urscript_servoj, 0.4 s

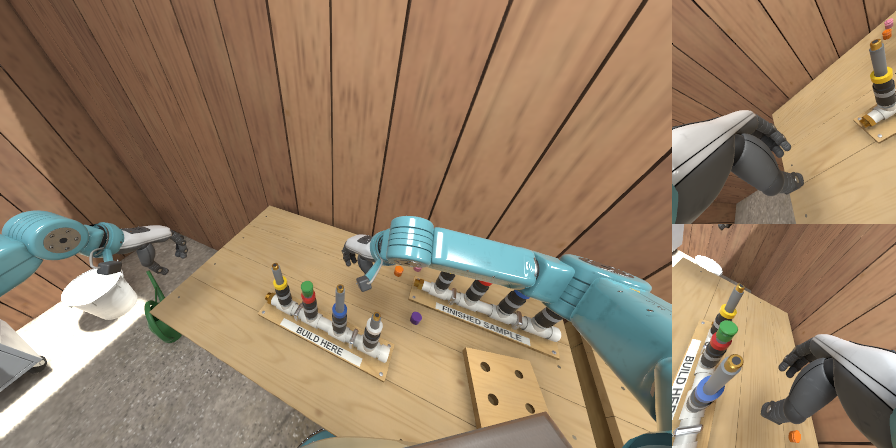R joints 53 43 -65 125 34 -80 53, 432 -123 245, 1 -1 -100, 94 34 0, 52, tips 15 13 125, 21 80 125, 4 80 125. L joints 58 62 -59 95 73 -53 1, 530 324 257, 1 0 -100, -89 46 -1, 36, tips 15 -21 125, 21 -72 126, 4 -73 126. Torso joints 399. Base. Camera 122 -14 701, 72 -13 -68, -17 -98 0
servoj([0.9271, 0.7438, -1.1295, 2.1869, 0.5900, -1.4002, 0.9173]) # right
rq_move(117) # right
set_thumb([0.015, 0.013, 0.125]) # right
set_index([0.021, 0.080, 0.125]) # right
set_middle([0.004, 0.080, 0.125]) # right
servoj([1.0153, 1.0844, -1.0268, 1.6635, 1.2738, -0.9187, 0.0244]) # left
rq_move(158) # left
set_thumb([0.015, -0.021, 0.125]) # left
set_index([0.021, -0.072, 0.126]) # left
set_middle([0.004, -0.073, 0.126]) # left
set_torso([0.399])
set_base([0.000, 0.000, 0.0000])

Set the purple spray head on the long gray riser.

servoj([0.7353, 0.9580, -1.0936, 2.2847, 0.4019, -1.4305, 1.2300]) # right
rq_move(116) # right
set_thumb([0.015, 0.013, 0.124]) # right
servoj([1.0166, 1.0845, -1.0267, 1.6647, 1.2726, -0.9205, 0.0259]) # left
rq_move(159) # left
